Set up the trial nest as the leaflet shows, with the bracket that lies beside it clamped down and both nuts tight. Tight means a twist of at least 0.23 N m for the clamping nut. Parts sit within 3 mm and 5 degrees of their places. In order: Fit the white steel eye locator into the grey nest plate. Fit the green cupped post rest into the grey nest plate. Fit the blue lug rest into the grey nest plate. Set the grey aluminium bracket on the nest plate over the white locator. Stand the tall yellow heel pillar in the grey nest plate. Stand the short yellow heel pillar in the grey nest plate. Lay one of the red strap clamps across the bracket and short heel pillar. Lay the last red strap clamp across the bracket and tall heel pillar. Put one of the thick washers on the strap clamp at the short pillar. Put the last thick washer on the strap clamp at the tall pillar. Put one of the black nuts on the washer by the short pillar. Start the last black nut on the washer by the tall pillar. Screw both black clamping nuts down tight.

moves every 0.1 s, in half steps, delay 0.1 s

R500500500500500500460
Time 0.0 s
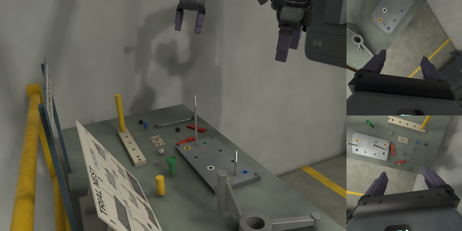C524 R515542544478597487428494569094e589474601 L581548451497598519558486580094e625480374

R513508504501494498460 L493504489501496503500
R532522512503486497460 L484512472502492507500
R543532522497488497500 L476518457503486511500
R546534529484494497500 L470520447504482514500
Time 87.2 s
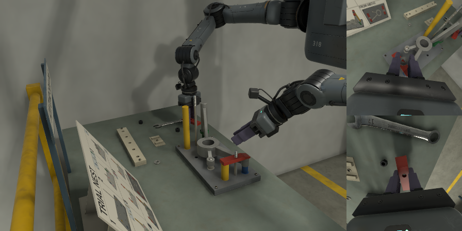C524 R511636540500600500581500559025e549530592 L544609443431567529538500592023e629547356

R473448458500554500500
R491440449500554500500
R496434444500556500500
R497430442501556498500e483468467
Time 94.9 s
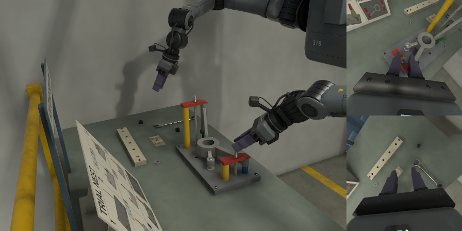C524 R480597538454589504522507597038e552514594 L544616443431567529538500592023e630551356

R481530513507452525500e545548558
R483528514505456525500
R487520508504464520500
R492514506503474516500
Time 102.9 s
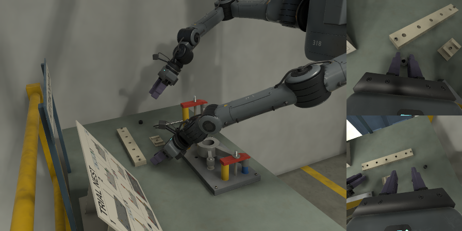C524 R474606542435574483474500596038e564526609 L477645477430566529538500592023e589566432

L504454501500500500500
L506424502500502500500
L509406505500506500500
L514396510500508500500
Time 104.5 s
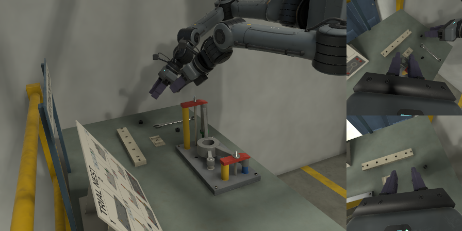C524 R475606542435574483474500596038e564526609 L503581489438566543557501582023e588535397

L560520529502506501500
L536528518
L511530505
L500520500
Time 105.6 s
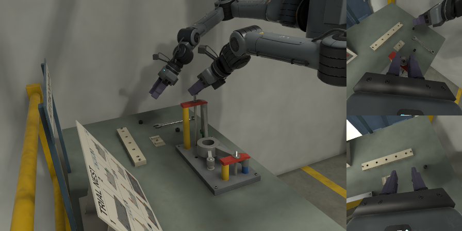C524 R474606542435574483474500596038e564526609 L516587496440565546561500579023e590540395

hold
hold
L501504503
L501508503499500497500
L499508502
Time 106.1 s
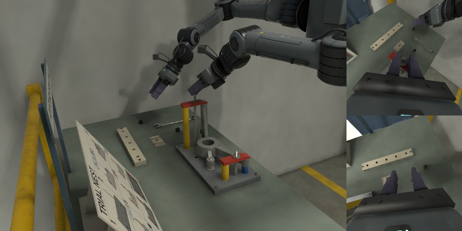C524 R474606542435574483474500596038e564526609 L516587496440565546561500579023e590540395

L499506502500500500500
L500506500
L501506498
hold
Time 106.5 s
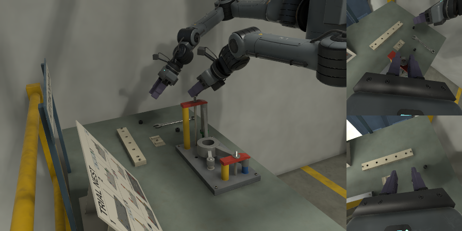C524 R474606542435574483474500596038e564526609 L516589496440566546561500579023e589541395

L500504500
hold
hold
L500498500
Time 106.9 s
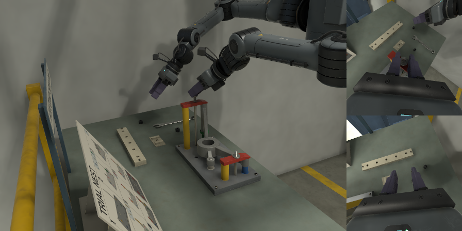C524 R474606542435574483474500596038e564526609 L516589496440566546561500579023e589541395

L500488500
hold
L500496500
hold
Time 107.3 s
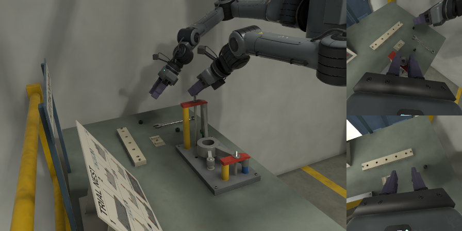C524 R474606542435574483474500596038e564526609 L516587496440566546561500579023e589540395

hold
L500504500
L500508500
L500508500
L500506500
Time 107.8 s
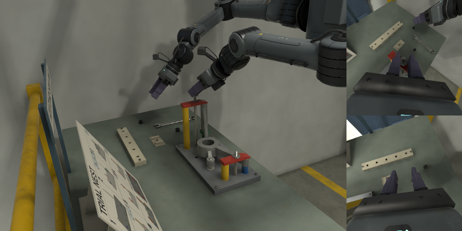C524 R474606542435574483474500596038e564526609 L516588496440566546561500579023e589540395

L500504500
hold
hold
hold
L500512500
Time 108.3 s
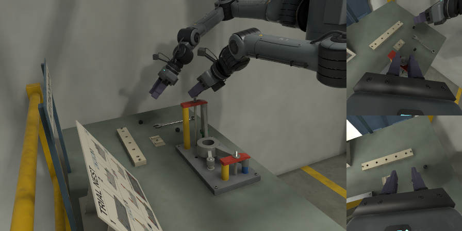C524 R474606542435574483474500596038e564526609 L516589496440566546561500579023e589541395

L500522500
L500524500
L500518500
L500510500
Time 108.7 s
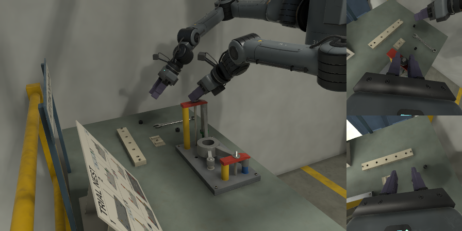C524 R474606542435574483474500596038e564526609 L516593496440566546561500579023e590543395

hold
L501502498
hold
L500502500498500499514
hold
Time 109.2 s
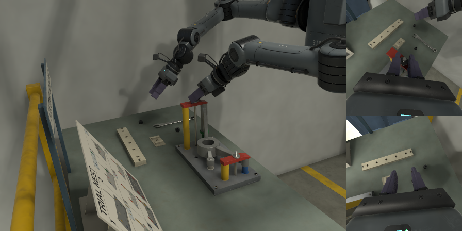C524 R474606542435574483474500596038e564526609 L516594496440566546561500579023e590544395

hold
L500502500500500500500
hold
hold
hold
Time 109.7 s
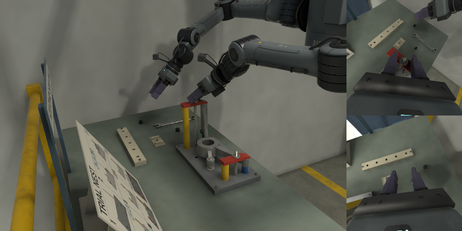C524 R474606542435574483474500596038e564526609 L516594496440566546561500579037e590544395

hold
R492518512499504502503 L503480497
R481536528499510504500 L507458490500498500500
R470554543499514504500e495524496 L516452463500494500500
R462566555498518506500e491530489 L525466434499488497500
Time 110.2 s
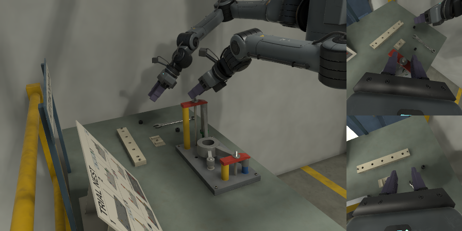C524 R471611546433573485479500598038e564527608 L517588494440566545560500580037e590541394

R461576559498522508500 L531488413499482497500
R459572557498522508500 L534512404499480497500e542492433
R465566552500518508500 L533522399497480497500e546498433
R470556543500514506500 L533522401497480497500
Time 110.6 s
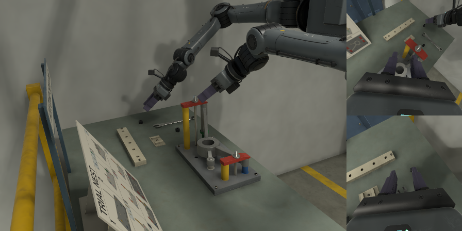C524 R462627559428569495494500600041e560533605 L524587474435567536549500587037e597538381

R477542526499510504500e485530481 L535520402499480496500
R482530509e492526487 L533522399499480496500
R491516501 L533522399499478497500
R498504499 L533522401499478497500
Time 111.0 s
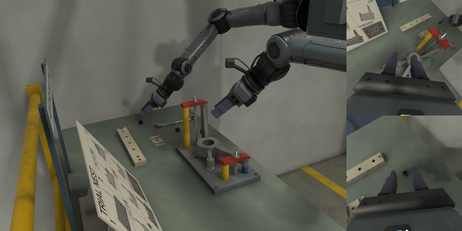C524 R458636564426568499500501600041e556539601 L532592452432569525534500594037e610539368

L535520402499480497500
L535520400499480496500
L535522400499480496500
L533522401499480497500e574494464
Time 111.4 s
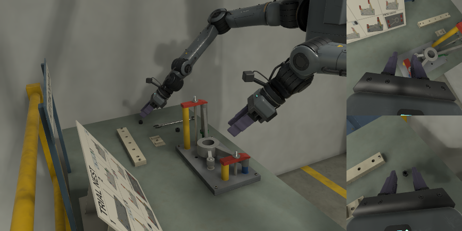C524 R458636564426568499500501600041e556539600 L540596429431571513519500598037e625541357

L535522402499478497500
L535520400499478496500
L535520400499480496500
L533520401499480497500
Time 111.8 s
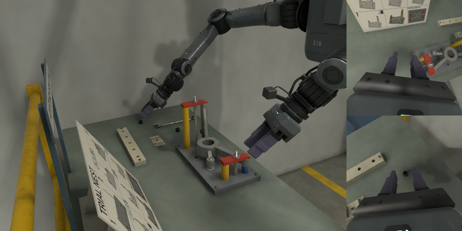C524 R458636564426568499500501600041e556540600 L548601407432573502503500600037e642540349

L532518411501482498500
L527516427501484498500
L519512445499488497500
L512508462499492497500
